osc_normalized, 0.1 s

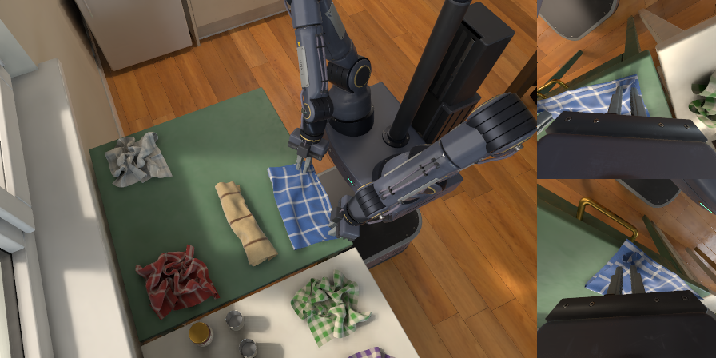R 317 -21 824, 25 18 -95, -57 82 0, 13. L 336 200 823, 26 -17 -95, 57 82 0, 13. Base. Camera 651 490 1867, -19 -44 -88, -90 44 -3

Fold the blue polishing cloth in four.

[0.000, 0.001, 0.038, 0.000, 0.000, 0.000, 0.42, -0.001, -0.001, 0.037, 0.000, 0.000, 0.000, 0.42, 0.000, 0.000, 0.000]
